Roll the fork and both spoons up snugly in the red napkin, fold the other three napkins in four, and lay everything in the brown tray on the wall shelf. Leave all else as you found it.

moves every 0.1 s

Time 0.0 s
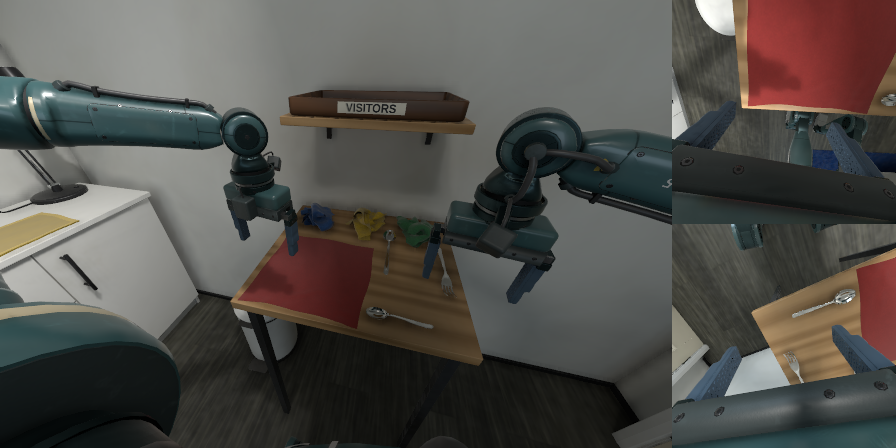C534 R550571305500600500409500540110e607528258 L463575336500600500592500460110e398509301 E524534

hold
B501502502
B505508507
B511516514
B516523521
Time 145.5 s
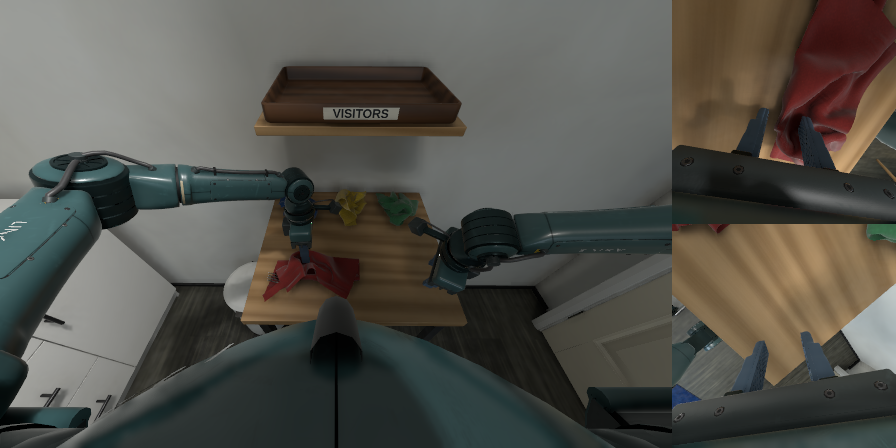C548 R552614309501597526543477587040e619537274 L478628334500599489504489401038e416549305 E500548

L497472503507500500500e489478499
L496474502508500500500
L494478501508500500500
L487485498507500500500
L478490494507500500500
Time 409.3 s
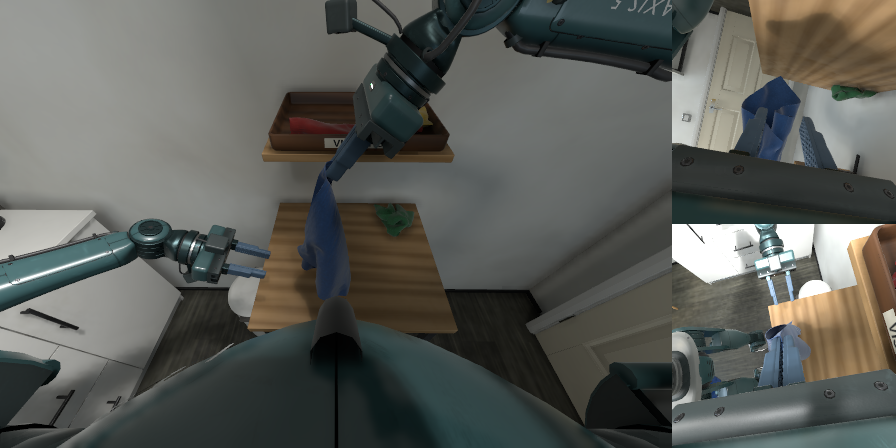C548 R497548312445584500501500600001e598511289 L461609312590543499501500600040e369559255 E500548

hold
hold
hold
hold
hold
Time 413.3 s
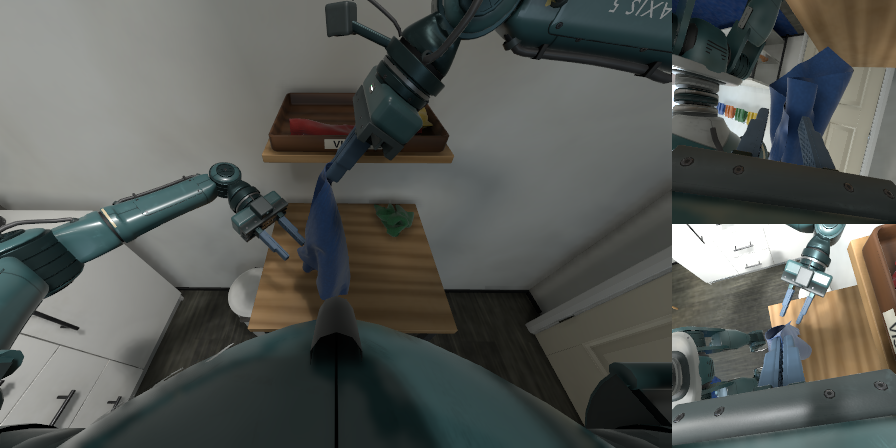C548 R497548312445584500501501600001e598511289 L478598313570539441564501576037e393566287 E500548

L507502493
L504501497500501500500
hold
L500500500
hold
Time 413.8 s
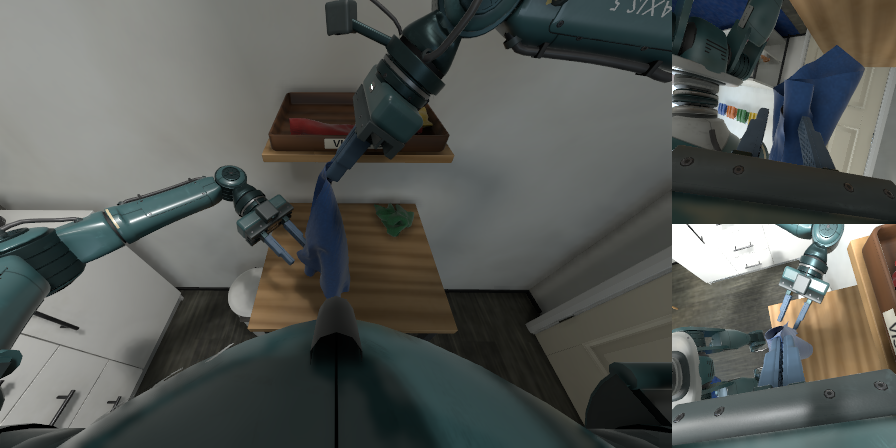C548 R497548312445584500501501600001e598511289 L481598311569539440565501576037e394566287 E500548

hold
hold
hold
hold
L500500499500500500494
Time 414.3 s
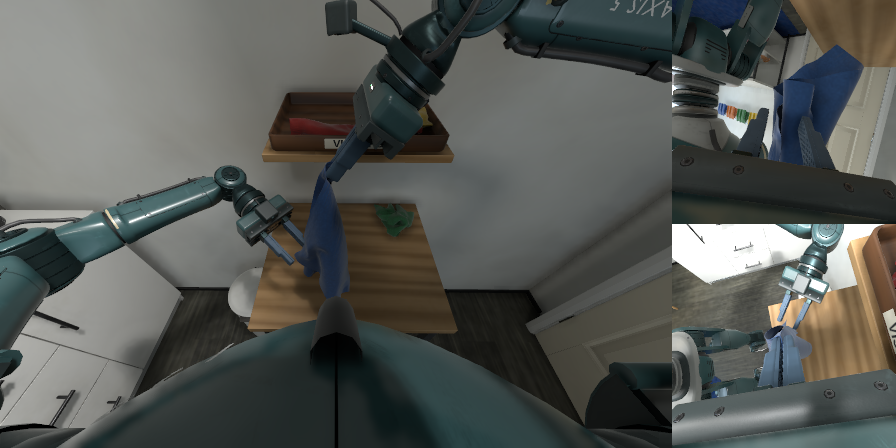C548 R497548312445584500501500600001e598511289 L480598311569539440565501576037e393566287 E500548

L500499497
L500499496
L500499495500500500493
L501500496
L501500497500500500496
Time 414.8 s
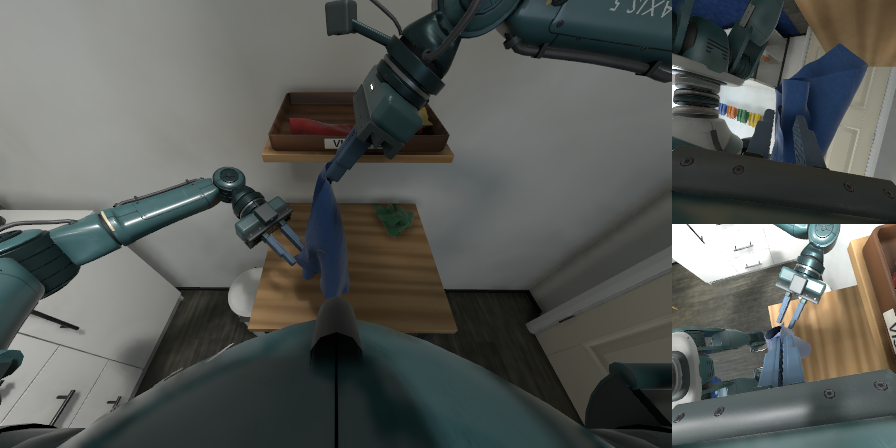C548 R497548312445584500501500600001e598511289 L481598309569539440565501576024e392566286 E500548

hold
hold
L500500500500500500493
hold
L500500500500500500495
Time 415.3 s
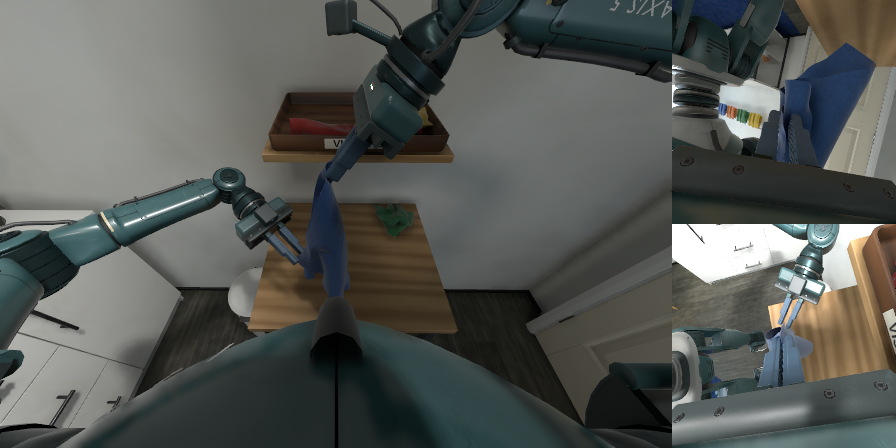C548 R497548312445584500501501600001e598511289 L481598309569539440565501576013e392566286 E500548

hold
L500500500500500500497
hold
hold
hold
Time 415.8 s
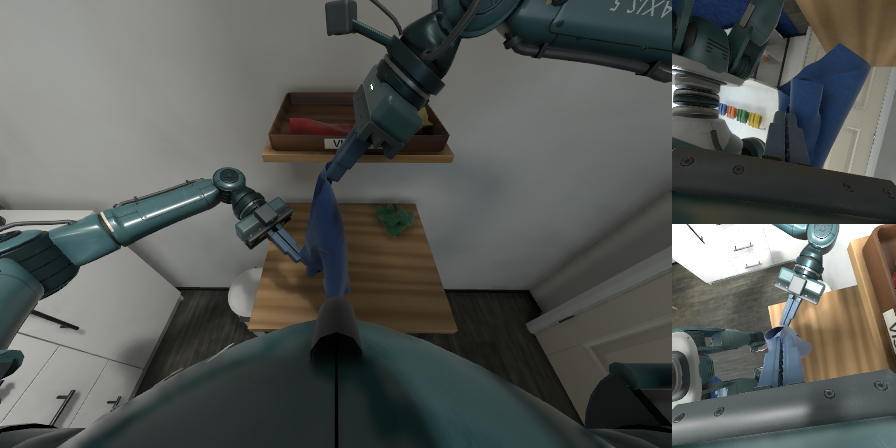C548 R497548312445584500501500600001e598511289 L481598309569539440565501576002e392566286 E500548

L500500500500500500497
L500500500500500500504
hold
hold
hold
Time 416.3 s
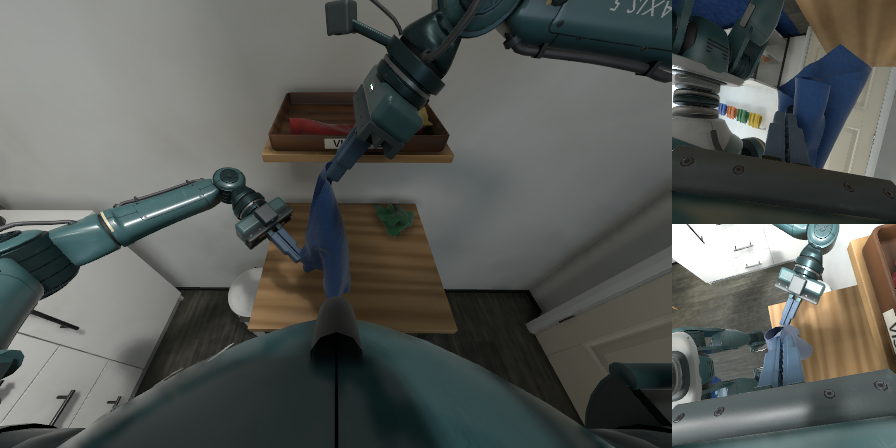C548 R497548312445584500501500600001e598511289 L481598309569539440565501576002e392566286 E500548

hold
hold
hold
hold
hold
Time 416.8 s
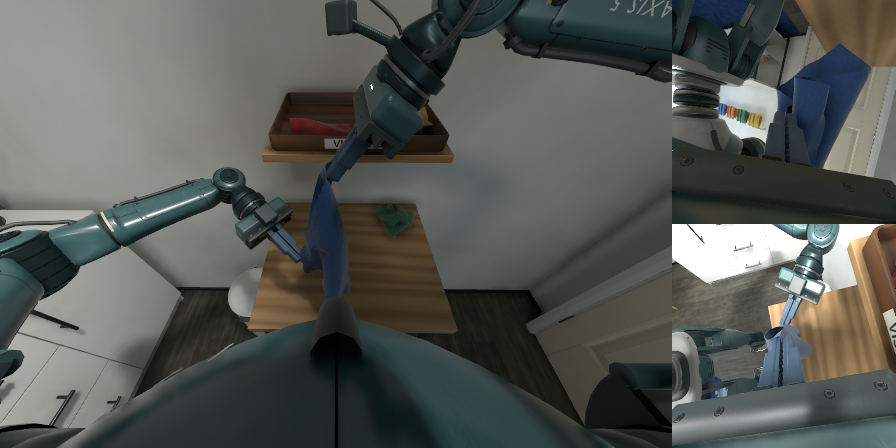C548 R497548312445584500501500600001e598511289 L481598309569539440565501576002e392566286 E500548

hold
hold
hold
R506502499500500499500 L496497499501497502500
R512504497500500498500 L493494499503493505500
R516505496 L490492498504491507500
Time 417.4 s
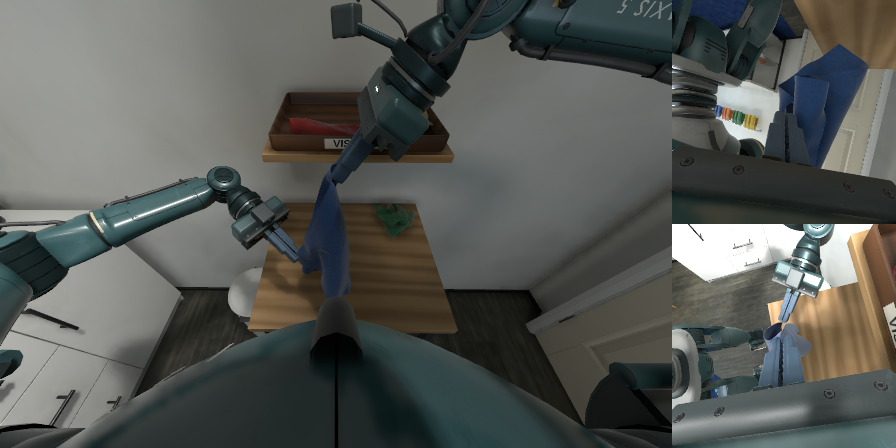C548 R499549311446584500501501600001e600512288 L479597309571543444562501579002e389564284 E500548

R517506496500500498500 L489491498504490507500
R519507496500500498500 L488491498504490508500
R520507496500500497500e514502489 L487491497504489508500
R520507495e514502488 L488490497505489509500
R520508495500500498500 L490489497505489509500
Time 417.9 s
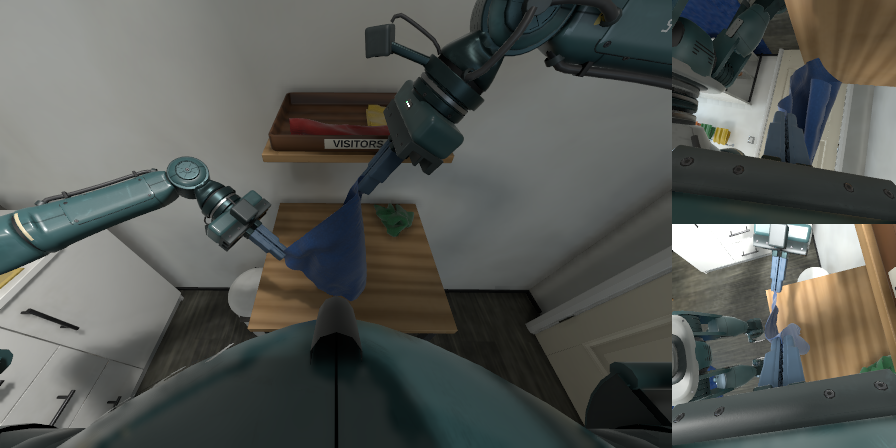C548 R509552309449586500501500600001e607514283 L473592308573557462545502589002e379556275 E500548

R519509496500500497500 L492489498504489509500
R518510497 L494488498504489508500
R516511496500500498500 L496487498504490509500
R516513496500500498500 L498485498502490511500
R516516496500500497500 L499483498501490512500
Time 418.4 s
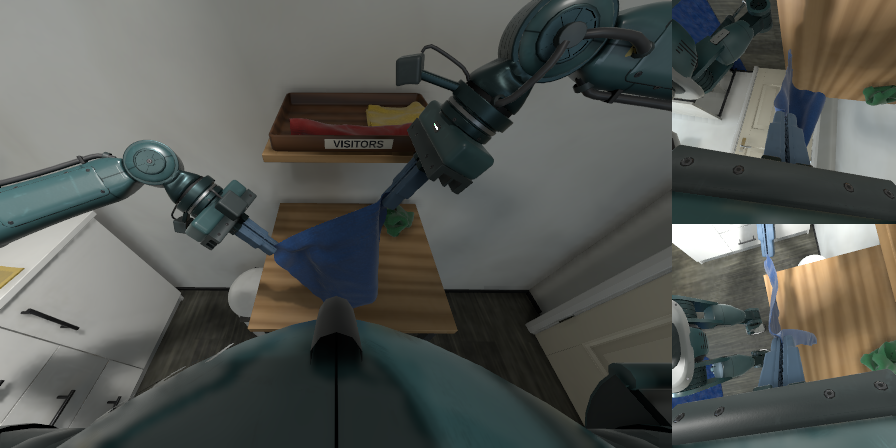C548 R518558307452588501501500600001e613518278 L470585307567572481526501596002e374548270 E500548

R516518496500500497500 L499481498502490513500
R516519496500500497500 L499480497502489513500
R515519496500500497500 L500480498502489512500
R514518496 L500482498501491511500
R511516497500499498500 L499484499501492510500
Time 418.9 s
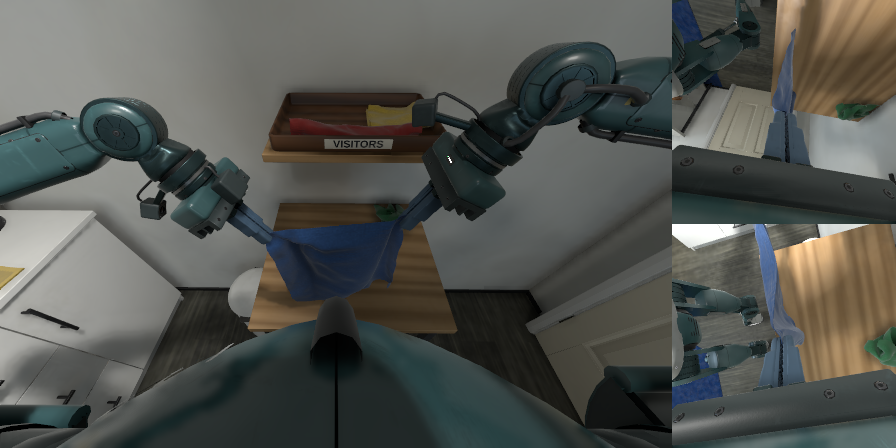C548 R526568305456590500501500600001e618522273 L470575306551586495508501600002e375541274 E500548

R508511498 L499488499501494507500
R505507499500500499500 L500493499501496504500
R502504499 L500497499
hold
R500500500
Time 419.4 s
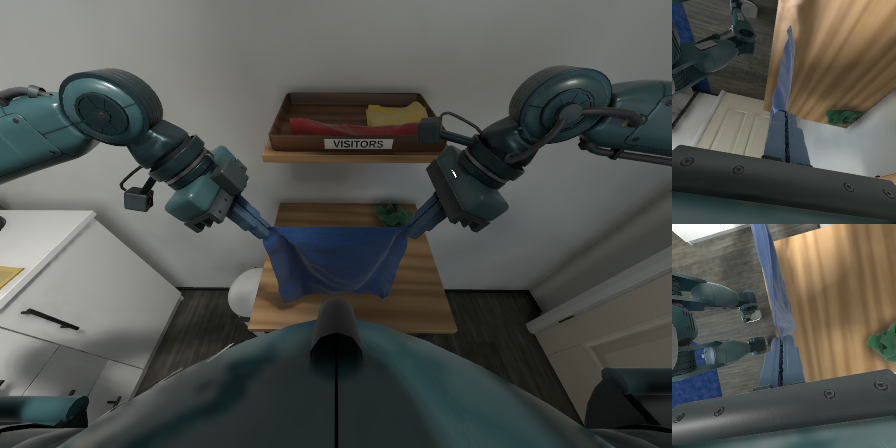C548 R529571304458591500501500600001e619524272 L469571305545589500501500600002e376538276 E500548

hold
hold
hold
hold
hold
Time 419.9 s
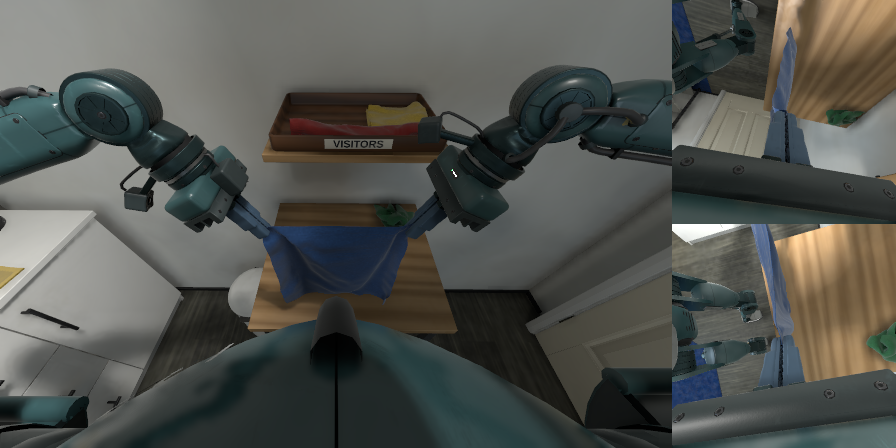C548 R529571304458591500501500600001e619524272 L469571305546589500501500600002e376538276 E500548

hold
hold
hold
hold
hold
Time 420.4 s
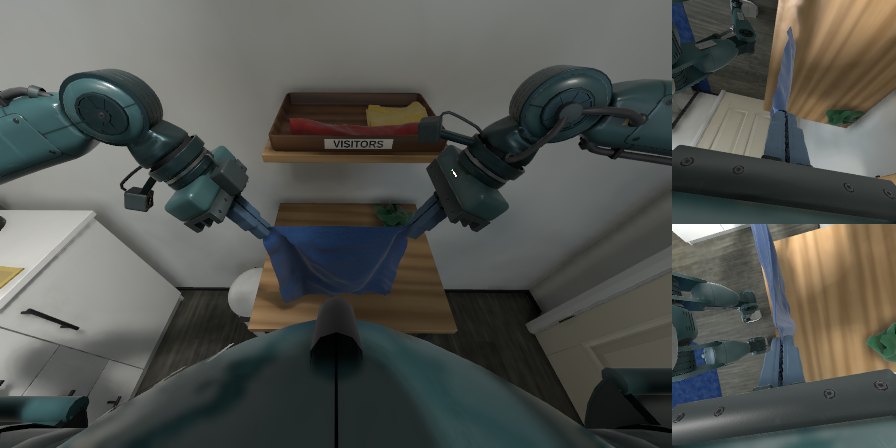C548 R529571304458591500501500600001e619524272 L469571305546589500501500600002e376538276 E500548

hold
hold
hold
hold
hold
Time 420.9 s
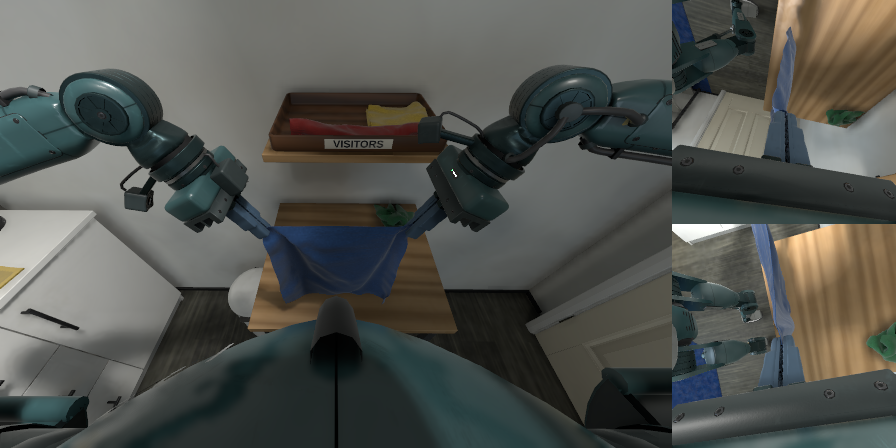C548 R529571304458591500501500600001e619524272 L469571305546589500501500600002e376538276 E500548

hold
R501505499501500500500 L500504499501500501500
R501510497502500500500 L500509497502500502500
R501513497503500500500e503502496 L500513496503500503500
R500513498504500500500e503501496 L499514497504499503500
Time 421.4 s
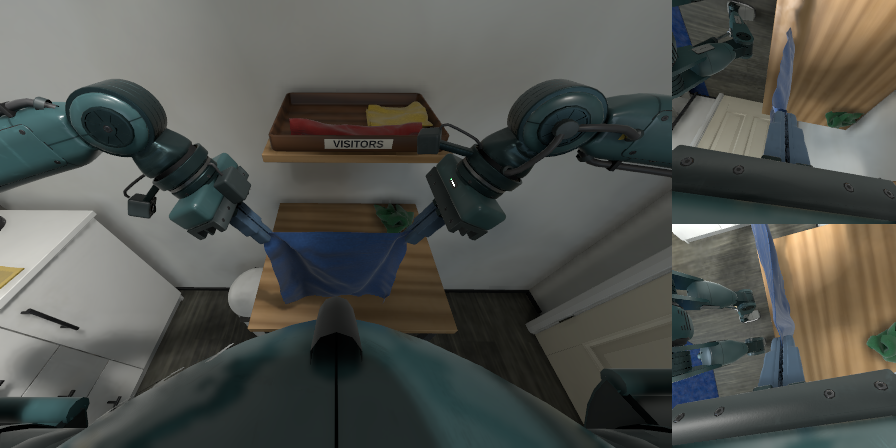C548 R529575303458591503501498600001e620525271 L469575304543590502501497600002e376538276 E500548

R500514501505500500500 L499515501505499502500e498499498
R500515503505500499500 L499515504505500501500e498500498
R500515507505500499500e500504502 L500515508505500501500e500504500
R500515511506500499500 L500515511505500501500
R500516514506500499500 L500516513506500501500
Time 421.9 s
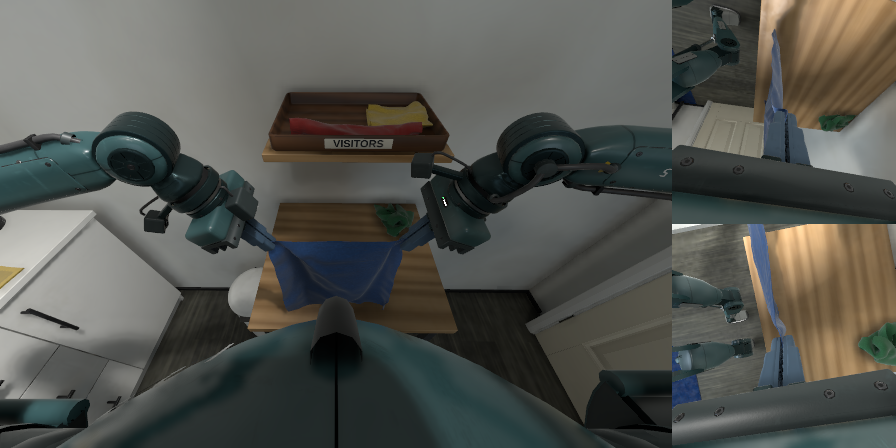C548 R529582306459590511501488599001e620527271 L469582307541591510501488599002e376540275 E500548

R500518514506501499500 L500517515506500501500
R500519516507501499500 L500518517507499501500
R500520518508500498500 L500520518508499502500
R500522521508500498500 L499522521508499502500
R500523523508501498500 L499523524508499502500
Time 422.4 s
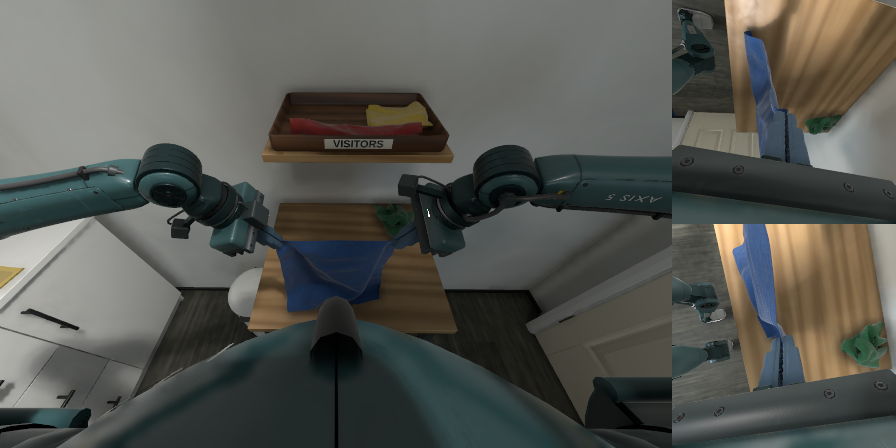C548 R529593315462590522501476597001e618531275 L469593316538590522501476597002e377544277 E500548

R500523525508501498500 L499524525508500502500
R500523525509500498500 L500523524509500502500
R500522524509501498500e493509510 L500522524509499502500
R500521524508501498500e492508511 L500521524508499502500e507508507
R500521524508501498500e492510511 L499521524508499502500
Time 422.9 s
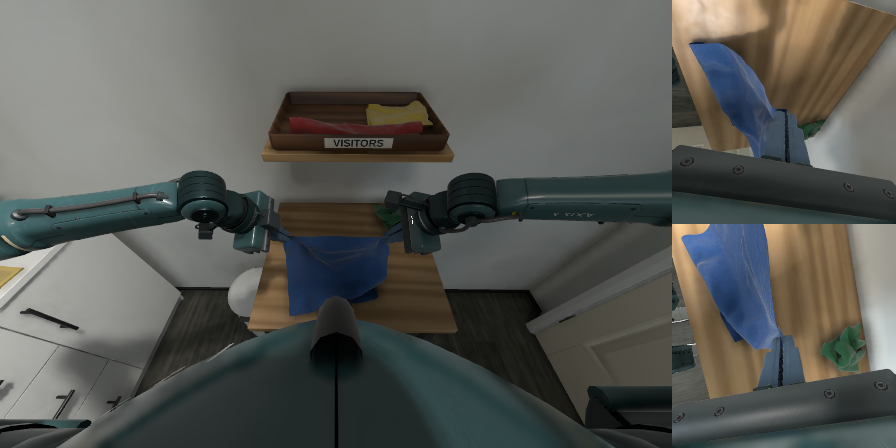C548 R529604328465587536501462592001e614536281 L469604329535587535501462592002e381550280 E500548

R501521524508501498500e492511510 L500520524508499502500
R500519522507501498500 L500519523507499502500
R500517522506501499500 L500517523506499501500
R500514523506501499500 L499515523506499501500
R500514523505501499500 L499514523505499501500
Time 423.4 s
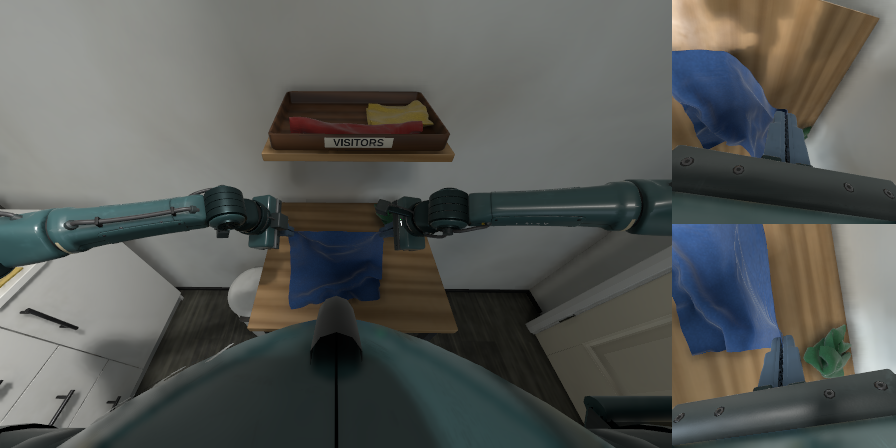C548 R529614340469583547501451587001e610541285 L469614342532583546501451587002e385555283 E500548

R500512523504500499500 L500513523504499501500e509505507
R500511522504500499500 L500511523504499501500e509504507
R500509518 L500509518503500501500e507502506
R500506512502501499500 L500506512502500501500
R500502506
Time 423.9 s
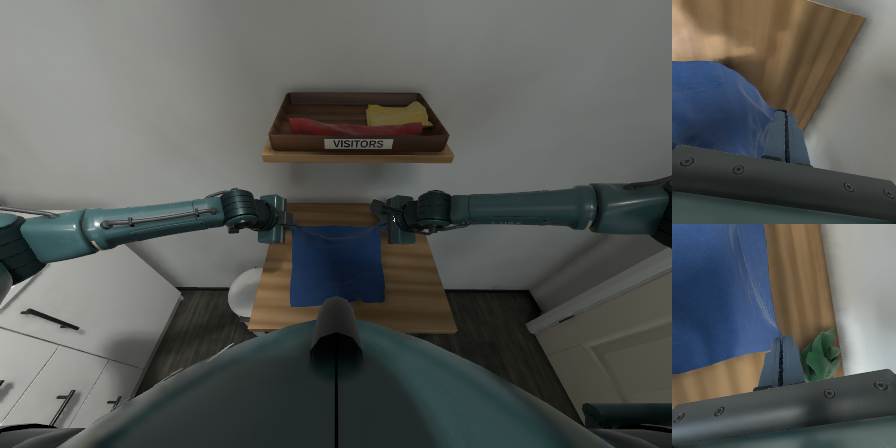C548 R529620350470580551501446584001e605545289 L470620352530581551501446584002e389558287 E500548

R500500502501500500500 L500500502
R500500500
L500500500
hold
hold
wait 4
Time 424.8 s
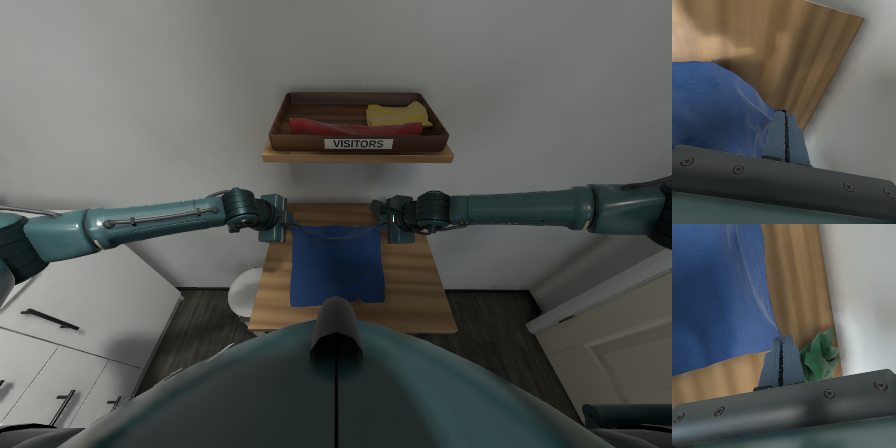C548 R529620351470580552501446584001e605545289 L470620352530580551501446584002e389558287 E500548

R500499490497498499500 L500499489498502501500
R500499480495495498500 L501499477495505502500
R501498473493494497500 L501498470493506502500
R501499473493493497500 L500499470493507503500
R500503476495492497500 L500503473496508503500
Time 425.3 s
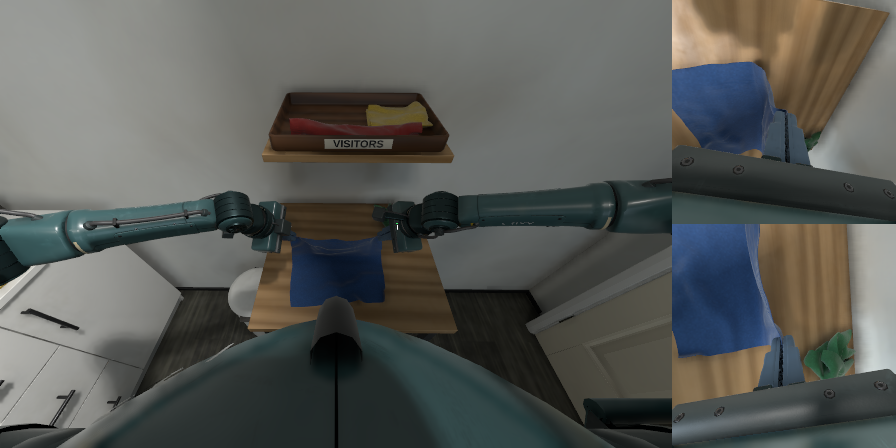C548 R529619340469586541491454588001e607542288 L470619340531586541511454588002e386556285 E500548

R500506479499492497500e504497497 L501507477499509503500e494497495
R500511481501492497500e504500497 L501511479500509503500
R500514482501491498500 L501513481501508502500
R500517483501491498500 L500516482501508502500
R500517483502491497500 L500517483502509503500
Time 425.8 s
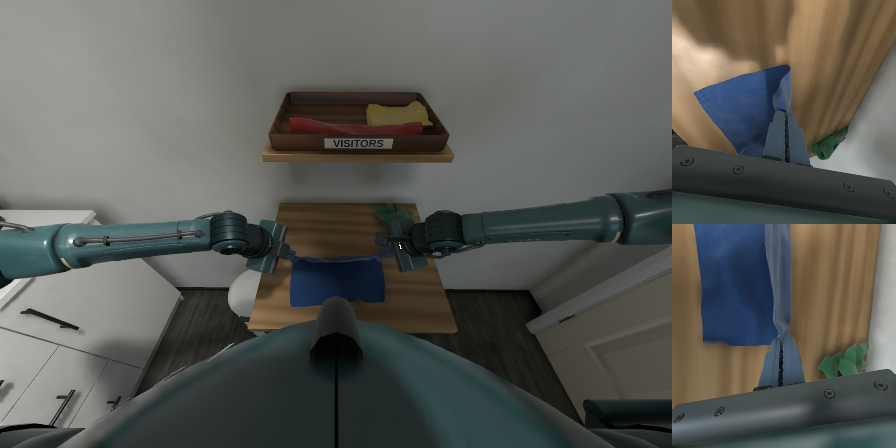C548 R529626330467587538475454585001e609543286 L470626330533587537527454585002e384557282 E500548

R500517484502491497500 L501517483502510503500
R501516485502490497500 L501516483502510503500
R501516486502489497500 L500516483502510503500
R500516486502489497500 L500516485502510502500
R500515487502490498500 L500516486502510502500e500502498
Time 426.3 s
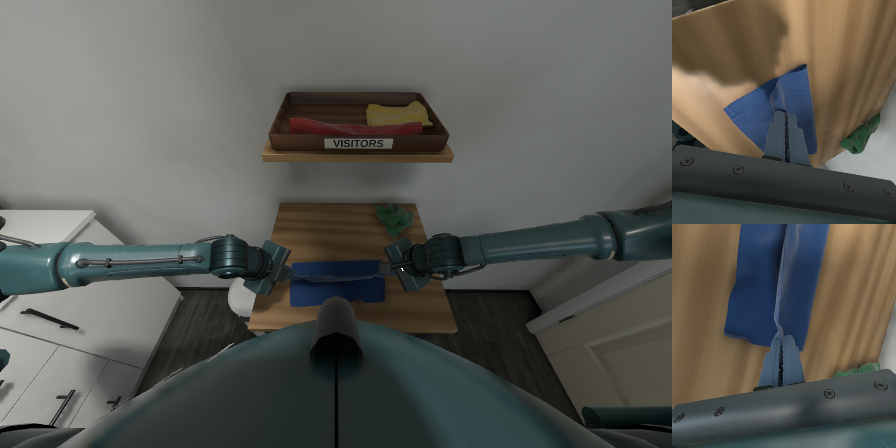C548 R529634323465587535457452577001e610547285 L470635321535587534544452576002e383560279 E500548

R500514488502491498500e502512495 L500514487502510503500
R500514488503491497500e502513495 L500513487503510503500
R500513489504491496500e501511497 L501513488503509503500
R500511490504491497500e499509498 L500512489503509503500
R500510491503492497500e501510496 L500511490503508503500
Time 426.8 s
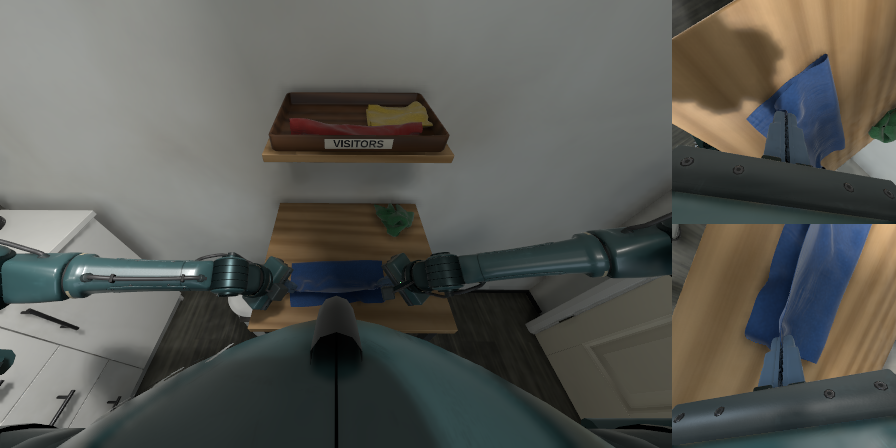C548 R529641317464587534443451566001e610553283 L470641315536587532559451565002e383562279 E500548

R500509492502493498500e501511495 L500509492503506503500
R500506495502495498500e501508496 L501505494502504502500
L500503497
L500501499500501500500
R500500500
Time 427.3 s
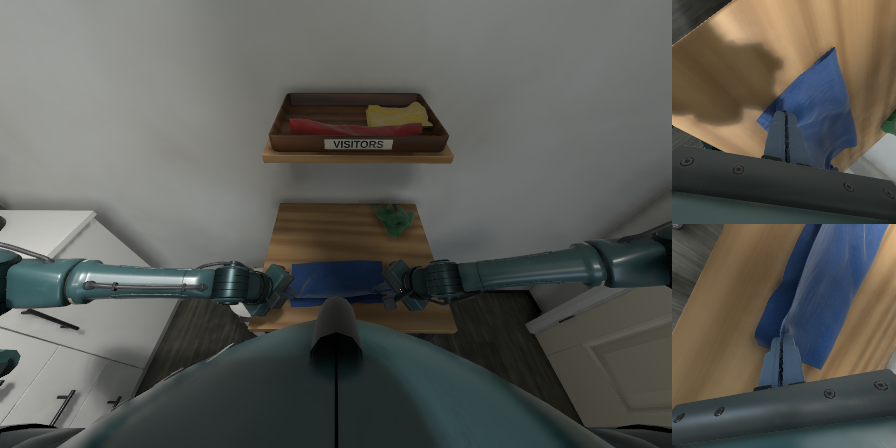C548 R529644315464587534438451561001e611556282 L470644313536587533563451560002e384564278 E500548

hold
R500501500
R500503500 L500502500
R500504499 L500504500
R500505499 L500505499
R500504500500500500510 L500504499500500500510
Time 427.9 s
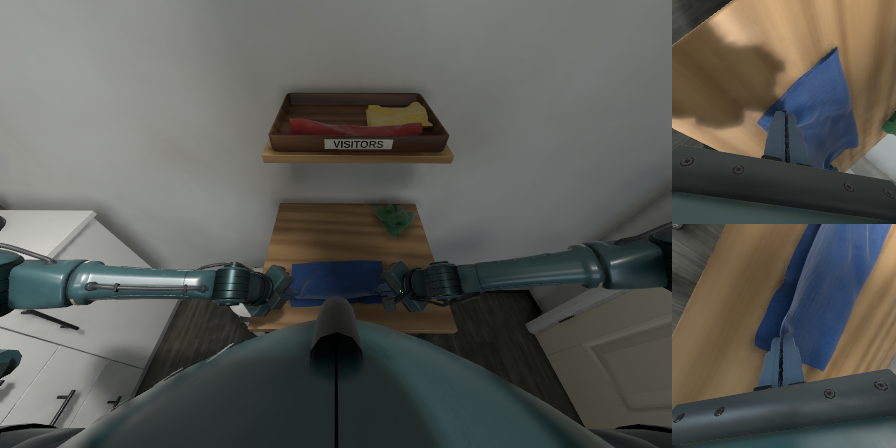C548 R529645315464587534438451561001e610557281 L470645313536587533563451560002e384564278 E500548

R500502500500500500508 L500502499500500500508
R500500500500500500515 L500500500500500500511
L499499500
R501498499500500500509 L499498499500500500510
R503493497 L497494497
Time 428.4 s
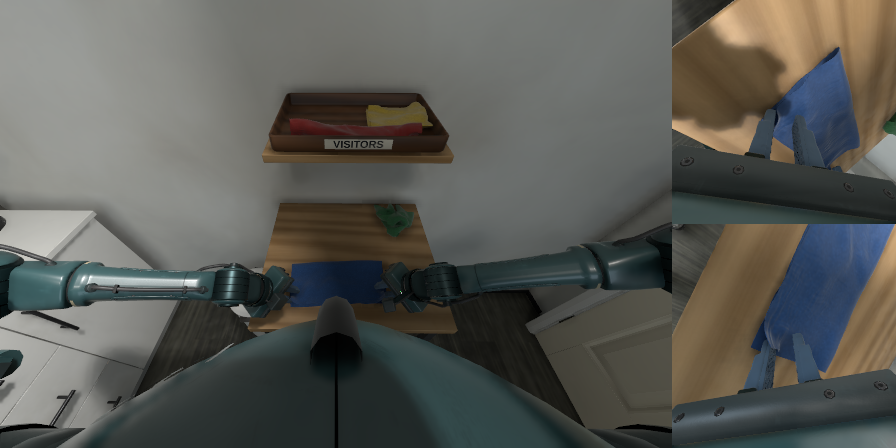C548 R530645315464587534438451561023e610557281 L470645312536587533563451560025e384564278 E500548

R506488495500500500506 L495488495500500500505
R507484494 L494484493
R507483495 L495484493
R504486497499501500500 L497488495
R501490500499502500500 L499493496500501501500
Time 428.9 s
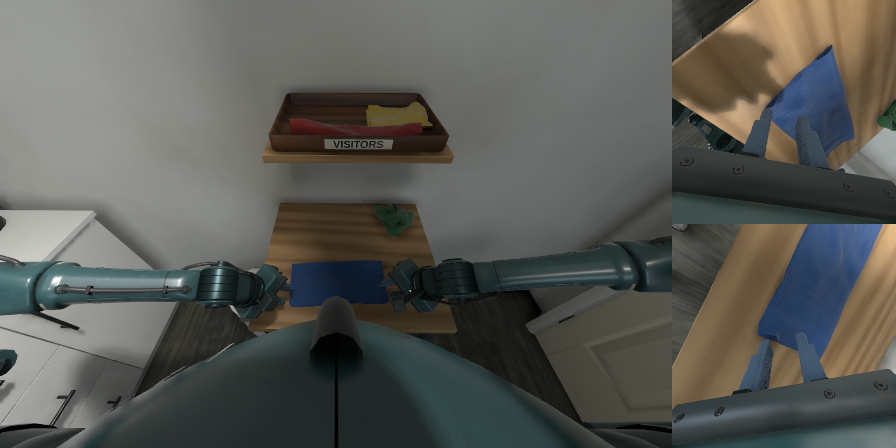C548 R532638312464587534439451562029e615553278 L467638309536587533563451560030e380561275 E500548

R499493502498504500500 L500495497500502502500
R499494503497506501503 L501496497499503502503
R499494504496508501500 L502496497499504502500
R499494505496509501504 L502497497499504502504
R498494506495511502500 L502497497499505502500
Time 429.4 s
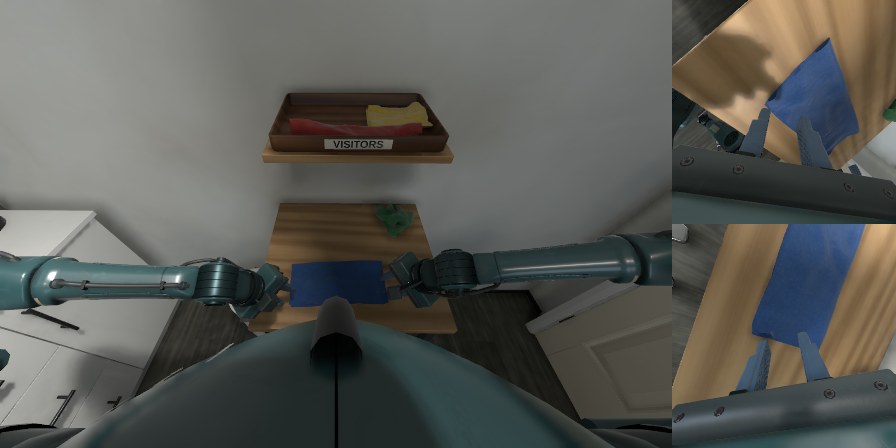C548 R532634314467589533447454571034e614551279 L468636308535589530568454557034e380559276 E500548

R498495506494512502500 L502497497499506503500e504492509
R498496507494513502500e494496508 L503497498499506504500
R497495507494514501500e493497509 L504496498498507504500
R497495508493515501500 L503497498498507504500
R497496508492516502503 L503497498498507504503
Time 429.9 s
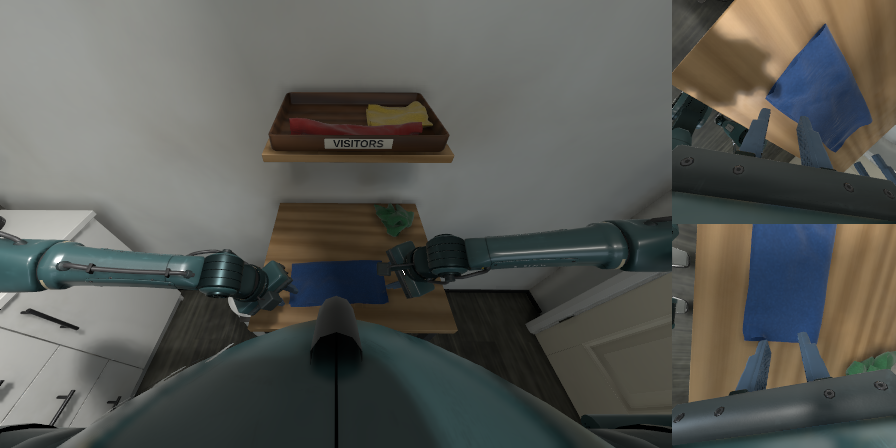C548 R531631317472591530468462587034e611550282 L469634306532592524577460550034e383555281 E500548

R498496509492517503500 L503498498498508504500
R498497508492517502500 L503498499498508504500
R498497509492517502500 L504498498498508505500
R497496509492517502500 L504498498498508505500
R498497509492517502500 L504498498498508504500
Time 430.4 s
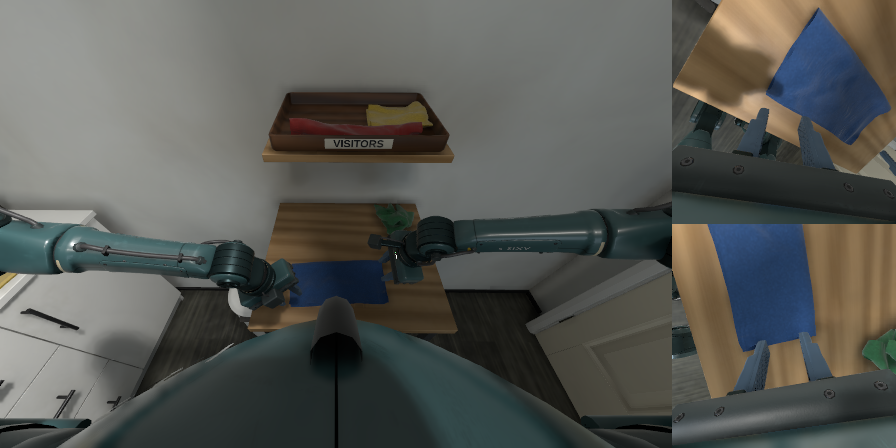C548 R530630322477594524498475597037e608551286 L471633305527595516587469539037e387553286 E500548

R497497508492517502503 L503498499498508504504
R497497508492517502500e493498507 L503499499498508504500
R497497508493516502500 L503499499499508504500
R498498508493515502500 L503499499499507504500
R498498507493514502500 L503499499498506504500
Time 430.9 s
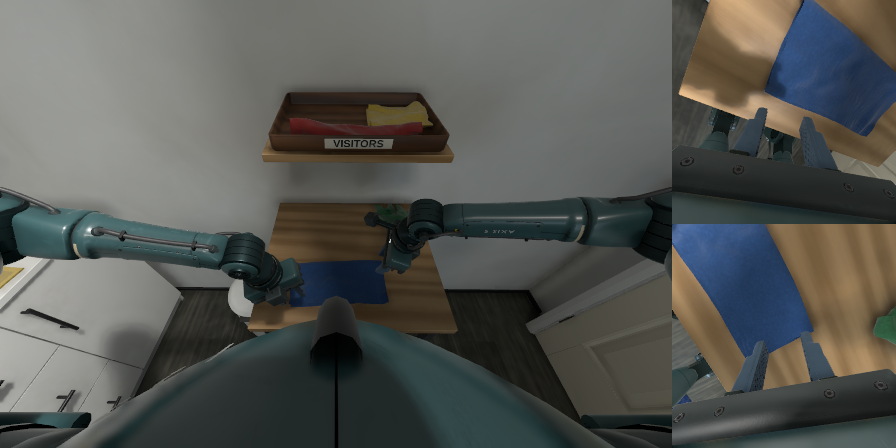C548 R528628326479596517528489595040e605551289 L473632305522597510593476527041e391550290 E500548

R498498507494513502500 L503499499498506504500
R498498506494512502503 L502499499499506503503
R498498505495511501500 L502499499499505502500
R499498505496510501500 L502499499499504502500
R499499504497508501500 L502499500499504502500
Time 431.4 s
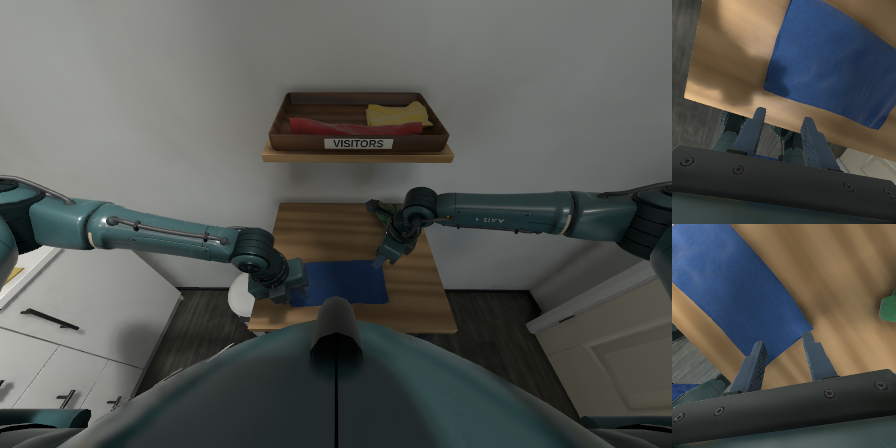C548 R527627329479597512548500588043e602552291 L474632304517598506597482518044e395549294 E500548

R499499503497506501500 L501499499499503502500
hold
R500500501 L500500500
hold
hold
R496501501499505499500 L503501499500501501500e505498504
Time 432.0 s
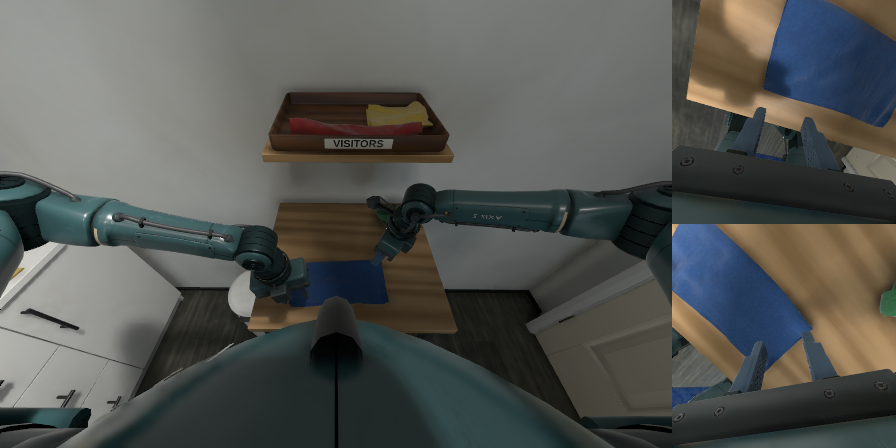C548 R527627330479597510553502585043e602552291 L474631304515599505597484516044e396549294 E500548

R492503503498509499500 L506502498500502502500e509498507
R489504504497512498500 L508502499499502502500
R489504504496513498500 L508502499499502502500
R487504504496514498500 L509503498499502502500
R487504504496515498500 L509503497499503503500
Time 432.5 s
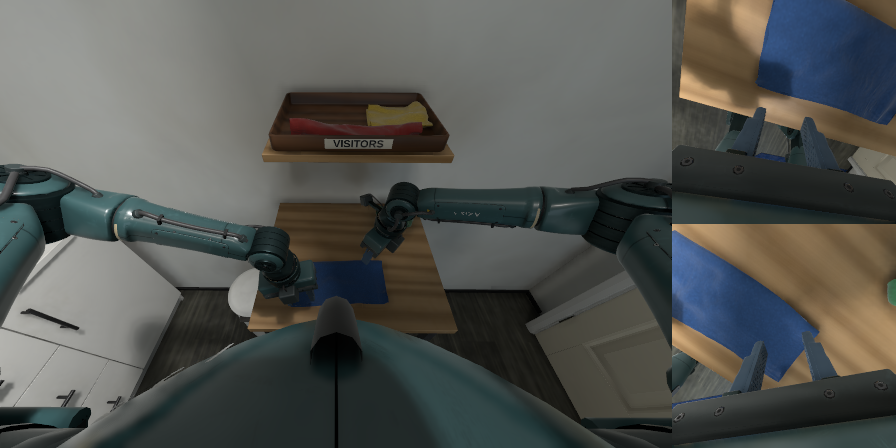C548 R522629332484598508569505572043e595554296 L478633303512599503598488513044e402549298 E500548

R486504505496516497500 L510503498499503503500
R486505505496516497500e478501511 L511503498499503503500
R485506505496516498500 L511503498499502502500
R486506504496516498500 L511503498499502502500
R486506503496515498500 L511504499499502502500
